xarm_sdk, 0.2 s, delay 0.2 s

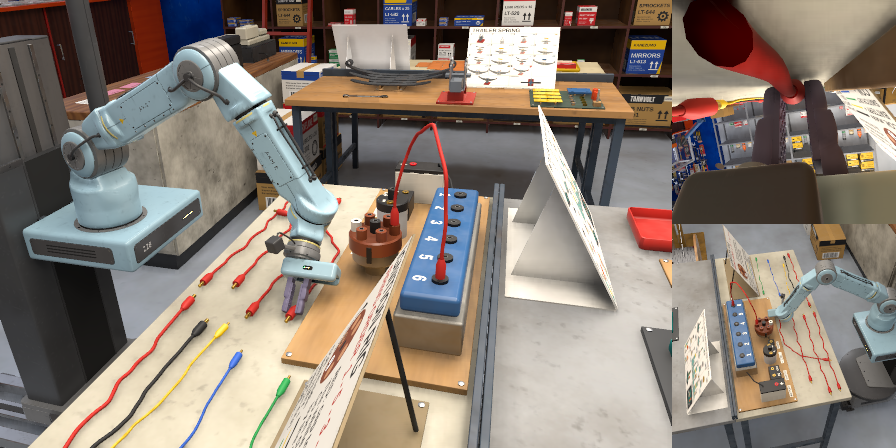R 607 -226 16, -1 -74 -67, 100 -2 0, 14. Base. Camera 943 -998 575, -27 86 -43, 96 29 -3
arm.set_servo_cartesian([607.1, -226.1, 15.9, 179.6, 47.8, 88.6])
arm.set_gripper_position(162)
base.move(0.0, 0.0, 0.0)

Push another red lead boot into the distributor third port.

arm.set_servo_cartesian([606.4, -221.2, 48.0, 179.6, 41.7, 84.2])
arm.set_gripper_position(0)
base.move(-0.1, 0.0, 0.0)
